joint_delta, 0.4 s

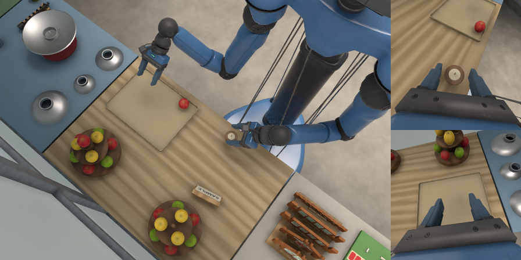R joints 63 6 131 39 -109 140, 376 -498 173, 67 0 -74, 0 -100 0, 61. L joints -38 -13 131 24 -78 150, 328 -90 88, 23 -68 -70, -95 -32 0, 64. Torso joints 646. Base. Camera 760 61 1373, -26 -21 -94, -62 78 0

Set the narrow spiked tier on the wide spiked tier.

L493494455501550485500 B500500500
